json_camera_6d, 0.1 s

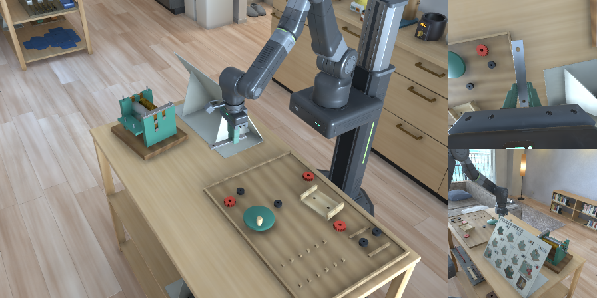R 32 -39 1499, 1 78 63, -46 -55 69, 19. Base. Camera 1073, 0 -78 -63
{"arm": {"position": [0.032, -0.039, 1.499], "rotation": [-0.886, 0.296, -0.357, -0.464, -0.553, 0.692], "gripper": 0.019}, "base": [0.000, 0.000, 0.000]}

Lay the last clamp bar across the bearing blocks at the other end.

{"arm": {"position": [-0.030, -0.061, 1.494], "rotation": [-0.874, 0.305, -0.379, -0.487, -0.549, 0.680], "gripper": 0.008}, "base": [0.000, 0.000, 0.000]}
